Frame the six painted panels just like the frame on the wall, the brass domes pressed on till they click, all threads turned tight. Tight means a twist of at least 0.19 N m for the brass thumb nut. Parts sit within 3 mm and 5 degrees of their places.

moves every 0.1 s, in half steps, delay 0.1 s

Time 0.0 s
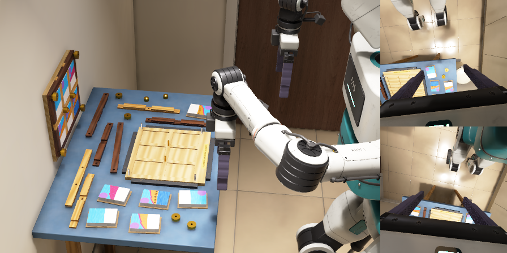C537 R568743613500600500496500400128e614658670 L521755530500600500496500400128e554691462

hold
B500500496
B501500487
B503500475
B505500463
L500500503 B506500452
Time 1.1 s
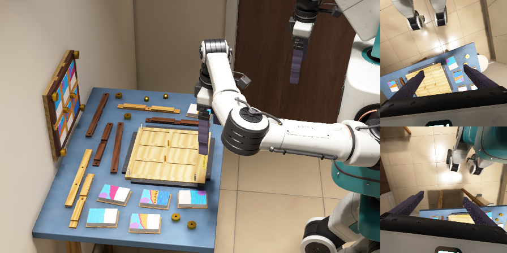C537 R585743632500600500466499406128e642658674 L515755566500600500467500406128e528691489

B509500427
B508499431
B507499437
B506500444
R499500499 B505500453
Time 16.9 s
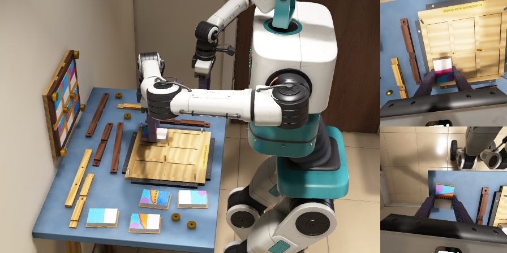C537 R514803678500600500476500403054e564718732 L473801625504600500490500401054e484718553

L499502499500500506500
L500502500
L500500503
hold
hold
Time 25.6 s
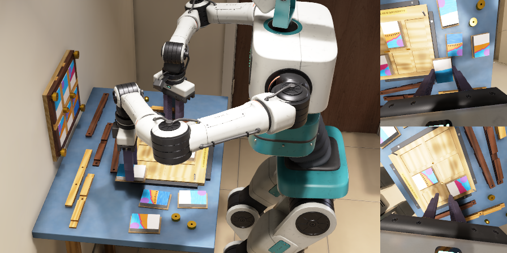C537 R488791624499600500418499557031e508727695 L460792570500600499492499400054e490710501

R478500558501418499500 L540506575501504499500
R477500557501418499500 L529504558
R477500557500418500500 L516504533
R478500558500418500500 L507502514
R479500557500418500500 L502500504
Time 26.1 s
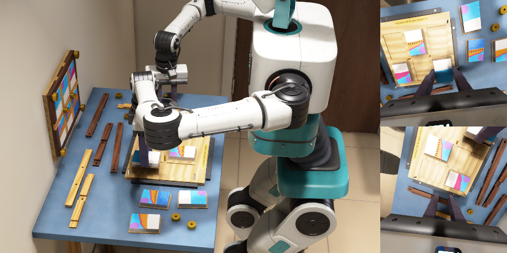C537 R482791640500600500402500482031e515722707 L469793586500600500490500400054e485710514

R478502555500418500500
R478506555500418500500
R478510558501418501500
R478512558501418501500
R481512552501424499500
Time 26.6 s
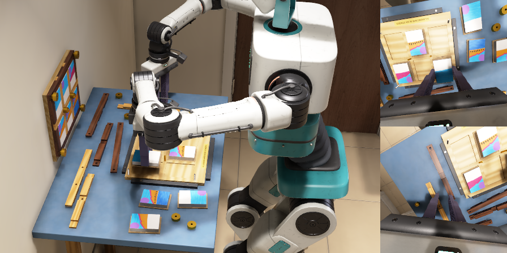C537 R476792656500600499443499418031e523720714 L469793586500600500490500400054e485710514

R484510545501434499500
R488506532500452500500
R491504519500472500500
R496502507501488501500
R499502501501496501500
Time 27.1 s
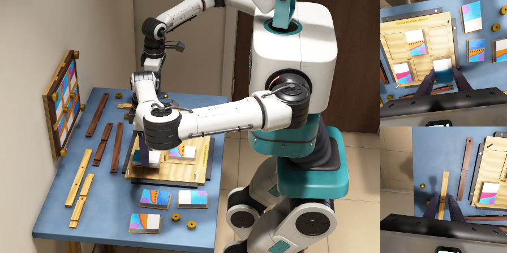C537 R472794666500600500485500401031e526719717 L469793586500600500490500400054e485710514

R500500500
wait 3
L501506501
L500512503496502499500
L500520503494502498500
L503524500494500498500
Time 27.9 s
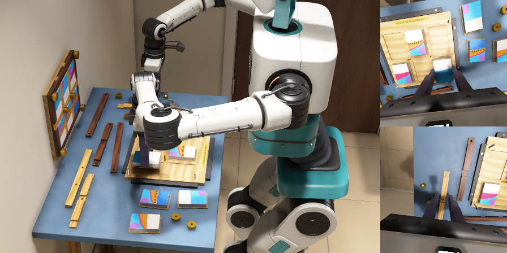C537 R472794666500600500486500401031e526719717 L469794586501600499490499401054e484711516

L503524497
L501520499497500497500
L500512500
L500508500
L502504504
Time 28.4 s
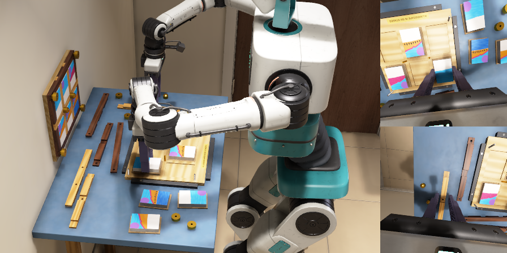C537 R472794666500600500486500401031e526719717 L469800586503600495489495401054e484714519

L501502508
L500500506506500500500
L499502504511500499500
L496502502
L492500501
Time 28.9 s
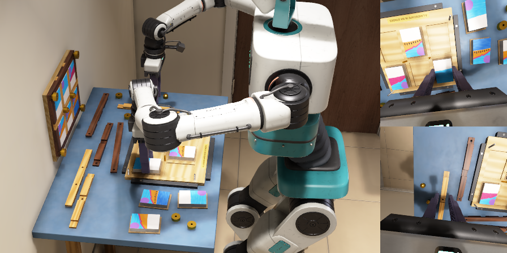C537 R472794665500600500486500401031e526719717 L469801587503600498490499401054e484715517

L494500500502500504500
L497502500502500507500
L496502499
L497500497500500503500
hold
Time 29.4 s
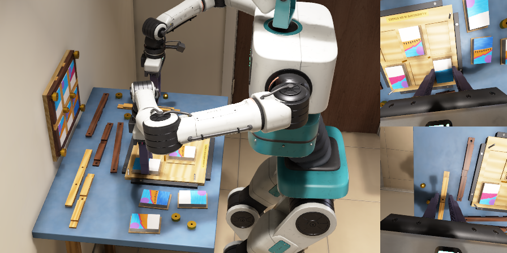C537 R472794666500600500486500401031e526719717 L469801587501600500490500401054e485715516

hold
hold
L497500497500500500511
hold
hold
hold
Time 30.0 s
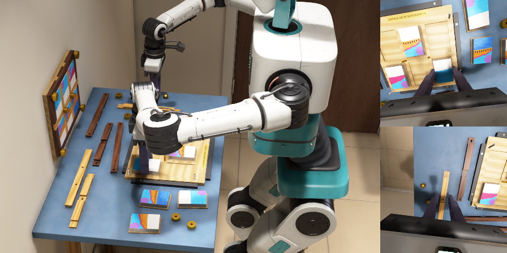C537 R472794666500600500486500401031e526719717 L469801586501600500490500401054e485715516

hold
L500500500
L500496500
L500488500
L500474500
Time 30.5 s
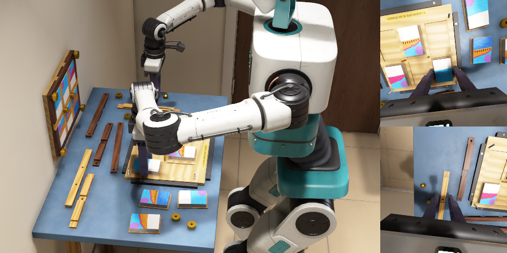C537 R472794666500600500486500401031e526719717 L468801586501600500490500401065e485715516

L500458500
L501456493500500500509
L503466481
L503480460500498500500
L503492433
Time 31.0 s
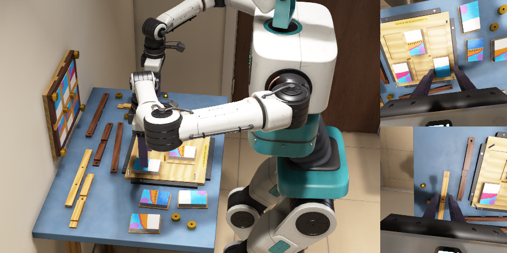C537 R472794666500600500486500401031e526719717 L469792584500600500490500401066e485710512

L503500415500496500500
L505502403
L505502398499496499500e547492419
L504504399499496499500e552494423
L505508400500496500500e557498430
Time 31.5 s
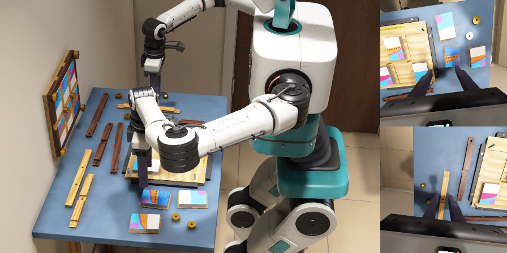C537 R472794666500600500486500401031e526719717 L469791561500600500493500400074e496708492

L505512400
L503512406497496500500
L505512419
L503510439499498499500
L502506464
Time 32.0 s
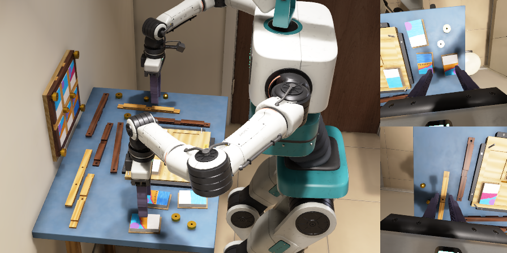C537 R472794666500600500486500401031e526719717 L470794535500600500496500400074e512709475

L500502484
hold
hold
hold
L500508500
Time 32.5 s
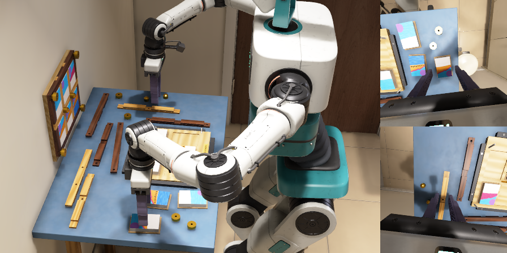C537 R472794666500600500486500401031e526719717 L471794530500600500496500400074e515709472

L499516499
L500524497
L500530497
L503530497
L500526497
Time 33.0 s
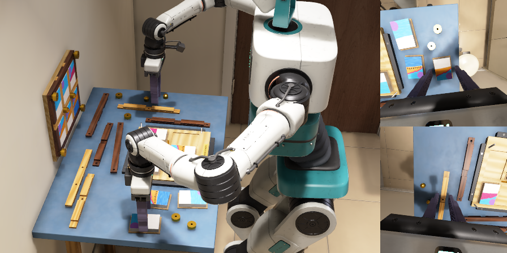C537 R472794666500600500486500401031e526719717 L471800529500600500496500400074e514711473

L500516497
L500510500
hold
hold
L500498500501500501473
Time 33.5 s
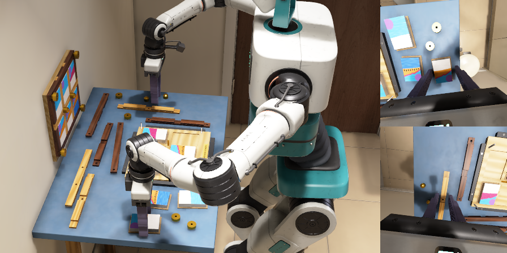C537 R472794666500600500486500401031e526719717 L471804529500600500497500400074e514712473

hold
L500500500
hold
hold
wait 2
L500500500499500499490
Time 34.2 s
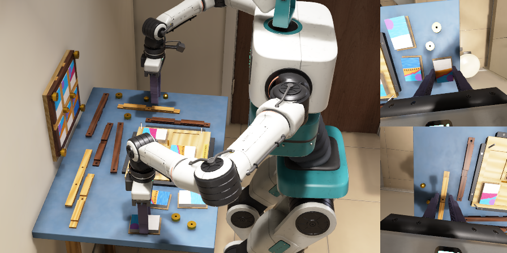C537 R472794666500600500486500401031e526719717 L471803529500600500497500400054e515712473

hold
L500502500500500500500
hold
hold
hold
L500492500
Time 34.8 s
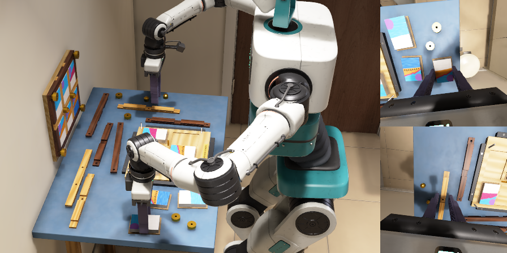C537 R472794666500600500486500401031e526719717 L471803529500600500496500400054e514712473

L500480500
L500458500
L501444501
L505450512e499480499
L510466528e489484509
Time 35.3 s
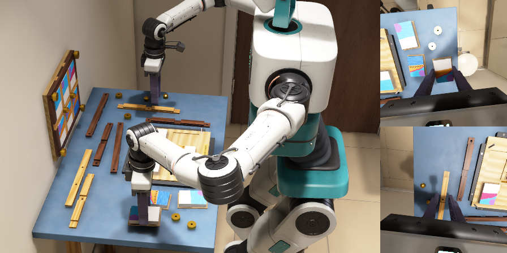C537 R472794666500600500486500401031e526719717 L471794530500600500497500400054e516710472

L520484553500502500500e474490520
L530496577500504500500
L537500591500504500500
L540500597
L540502597501504499500
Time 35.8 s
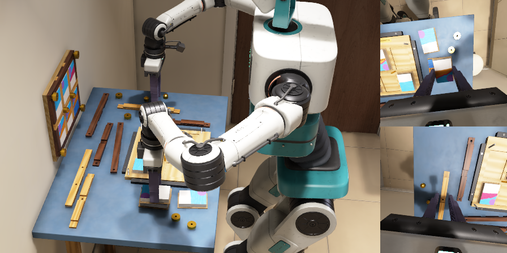C537 R472794666500600500486500401031e526719717 L479791548500600499494499400054e507708479

L540504597
L539506598501504501500
L538506595501504501500e447502584
L535506587e457504579
L529506573503502500500e469512571
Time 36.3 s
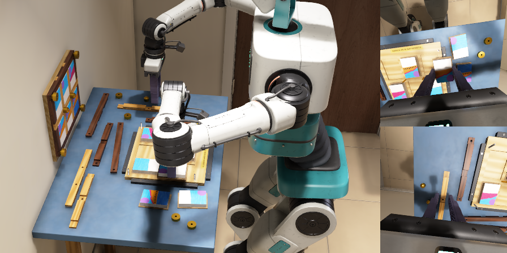C537 R472794666500600500486500401031e526719717 L490792575499600499491499400054e491709499

L520506547e483510544
L509502524
L503500508500502500500
hold
L500500500500500500500
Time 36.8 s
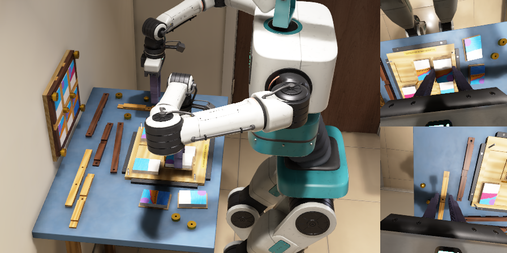C537 R472794666500600500486500401031e526719717 L493793584499600500489500401054e486711511

hold
hold
L501506499499500499500
L503512497497500497500
L503520497496500496500
L501524499494500498500
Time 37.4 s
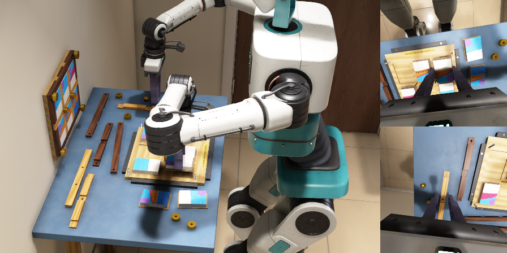C537 R472794666500600500486500401031e526719717 L494795584501600499490499401054e486712511

L500522500496500499500
L503520500496500499500
L501514499
L499508501
L500502506
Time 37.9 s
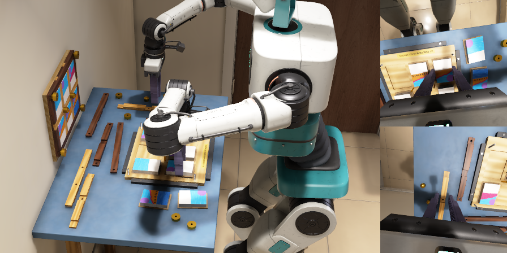C537 R472794666500600500486500401031e526719717 L494800584502600495490495401054e485715515

L501502508501500499500
L499502504506500500500
L497502503511500499500
L494502500
L492502501
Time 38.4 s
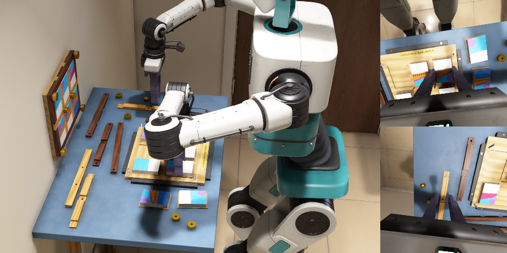C537 R472794665500600500486500401031e526719717 L494801584503600499490500401054e486715513

L494502500502500504500
L497502500502500507500
L500502497500500506500
L503500497
L504500496
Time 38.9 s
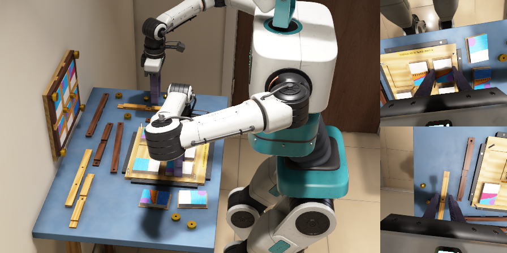C537 R472794666500600500486500401031e526719717 L494801584500600500490500401054e486716511

hold
hold
hold
L501502499500500500511
hold
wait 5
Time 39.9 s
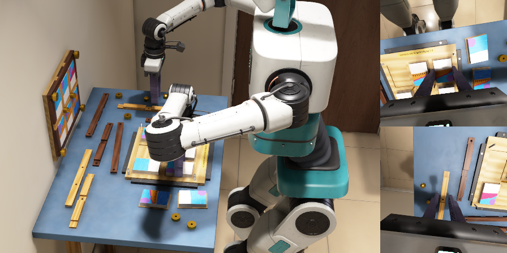C537 R472794666500600500486500401031e526719717 L494801584499600501490501401054e486716511

hold
L499496501
L499490501
L500476500
L501458499
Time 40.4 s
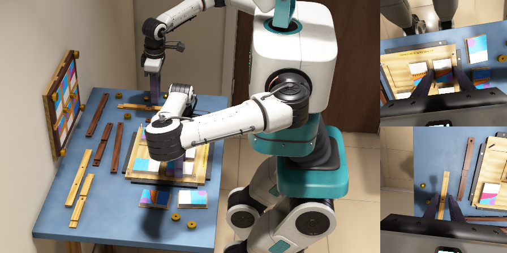C537 R472794666500600500486500401031e526719717 L494800584500600500490500401065e486715511

L502456494
L503466487500498500500
L509480468499496499509
L519496445499496499500
L525508426500494500500
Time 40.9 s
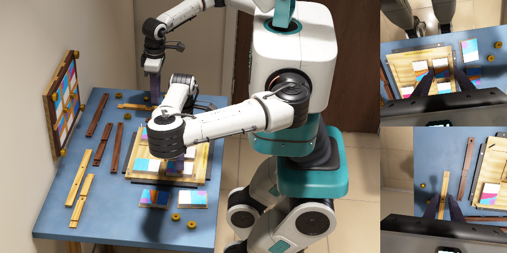C537 R472794666500600500486500401031e526719717 L495791580500600500491500400065e488710506

L527512415500492500500
L526512416499494499500e553496419
L524512428499494499500e551494433
L518508446
L508504470
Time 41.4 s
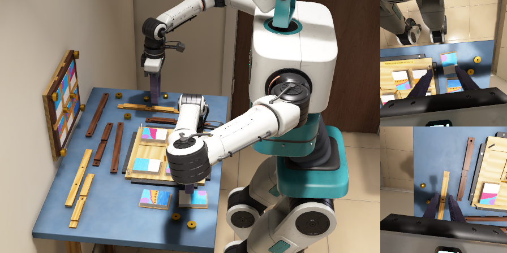C537 R472794666500600500486500401031e526719717 L502794559500600500497500400074e501710485

L503502487
hold
L500500500500498500500
hold
hold
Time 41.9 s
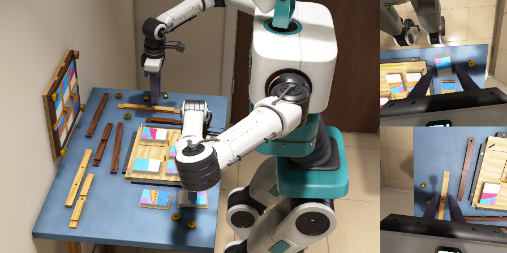C537 R472794666500600500486500401031e526719717 L503794554500600500498500400074e504710481

L500508500
L501516499
L501524499
L501530499500498500500
L501530499
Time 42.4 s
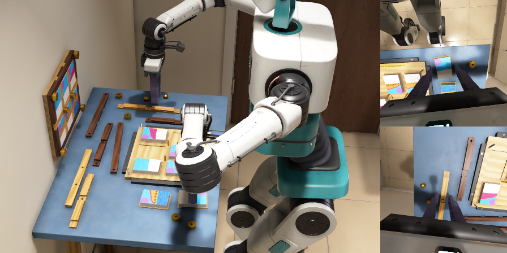C537 R472794666500600500486500401031e526719717 L503798554500600500499500400074e504712481

L501526499
L500516500
L500508500
L500504500
hold
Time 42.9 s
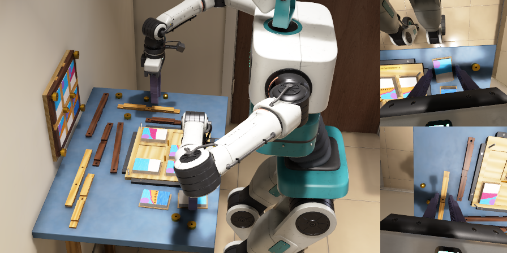C537 R472794666500600500486500401031e526719717 L503803554500600500499500400074e504715482

hold
L500500500500500500473
hold
hold
hold
hold
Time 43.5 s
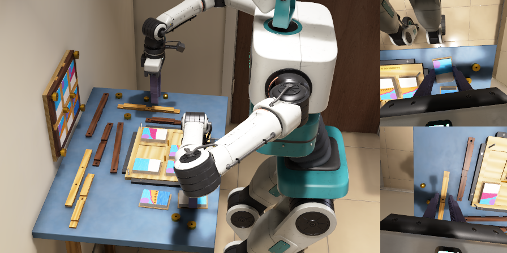C537 R472794666500600500486500401031e526719717 L504804554500600500499500400054e504715482

hold
hold
L500500500500500500490
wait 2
L500490500
L500478500
L500460500
L499446501499498499500
L495450506499488499500
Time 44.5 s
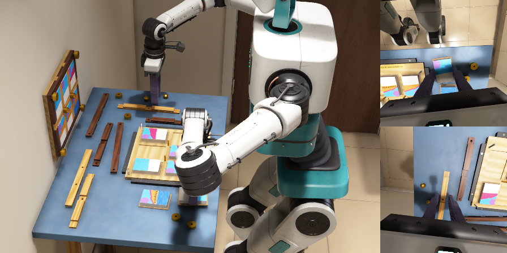C537 R472794666500600500486500401031e526719717 L503799554500600500500500400054e505713481

L491466513500476500500
L483484528500456500500
L476496540500434500500e464498540
L469500547500420500500e460498548
Re500498500 L466500550501416501500
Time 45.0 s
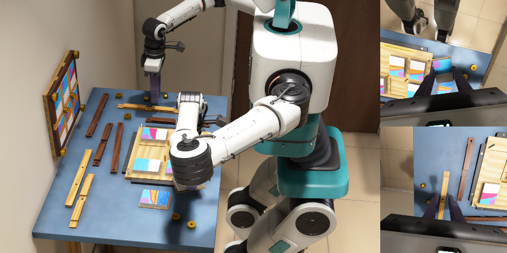C537 R472794666500600500486500401031e526719717 L499791561500600499541499409054e497709489

L468500552501414501500
L468500552501412501500
L468500552500412500500
L468500552500414500500
L468500552501414501500
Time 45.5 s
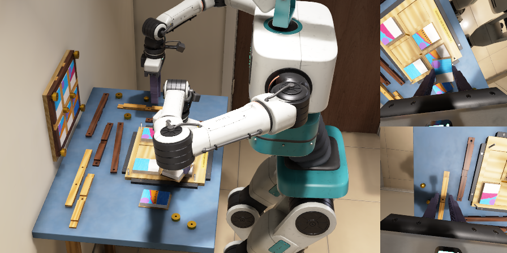C537 R472794666500600500486500401031e526719717 L491791574501600499592499461054e491712500

L468500549500412503500
L466500550500412503500
L468500552501414501500
L468502552501414501500e486504546
L466504550500412500500
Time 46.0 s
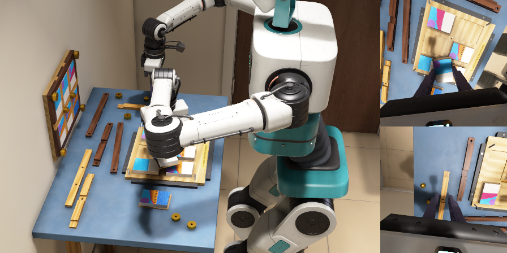C537 R472794666500600500486500401031e526719717 L482791588500600500591500542054e485715514

L466504550500412500500
L469506550500414503500
L472508544500424503500
L474508538501436501500
L483504525501456501500
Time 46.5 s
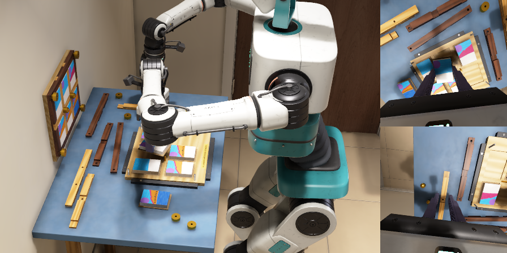C537 R472794666500600500486500401031e526719717 L473792602500600499532500595054e483717528

L494502513500478500500
L499500504500492500500
L500500500
hold
hold
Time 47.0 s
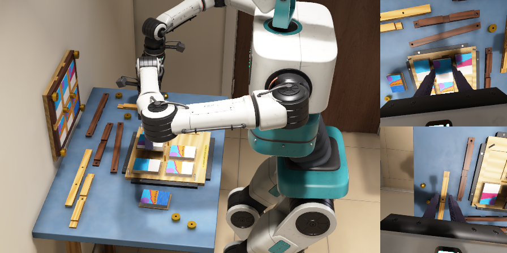C537 R472794666500600500486500401031e526719717 L471793606500600500511500599054e482718532

L500500500
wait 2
L500506500499500499500
L499512499497498497500
L500520497494498498500
L500524497494500498500
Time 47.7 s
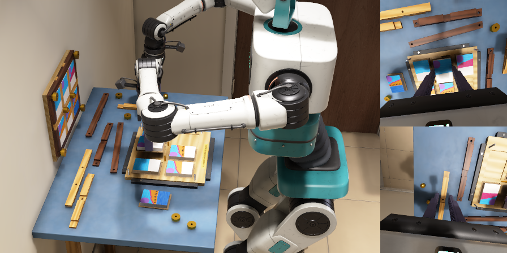C537 R472794666500600500486500401031e526719717 L471795605502600498510502600054e483719533

L501522499
L501520499499500499500
L500514500
L500508503499500499500
L502504504
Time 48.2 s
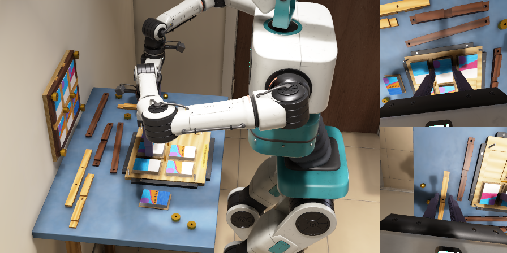C537 R472794666500600500486500401031e526719717 L471800605503600495510504599054e483722535

L500502506
L500502506506500500500
L497502503510500501500
L494502500508500499500
L493502499
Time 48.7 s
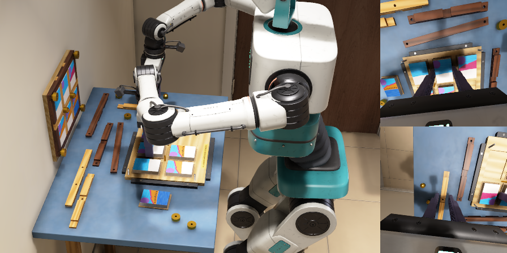C537 R472794665500600500486500401031e526719717 L471801606503600499510501599054e483722534

L496502499500500503500
L496502499501500508500
L496502499
L499502499
hold
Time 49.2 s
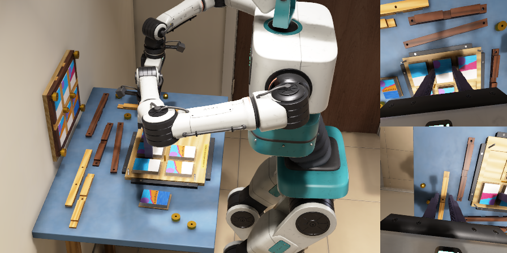C537 R472794666500600500486500401031e526719717 L470801606501600500510500599054e483722533

hold
hold
R500508500 L499500499500500500511
R500516500
R500524500
R499530499500498500500
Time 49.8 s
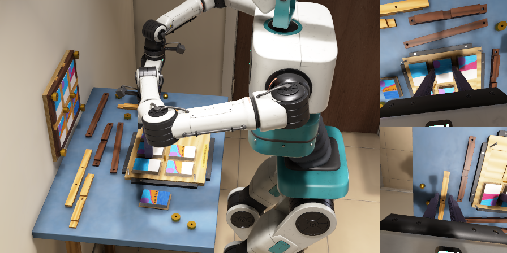C537 R472797666500600500486500401031e526720717 L470801606500600500510500599054e483722533

R499530499
R500524500 L500500500
R500516500 L500494500
R500508500500500500478 L500484500
R500504500 L500468500
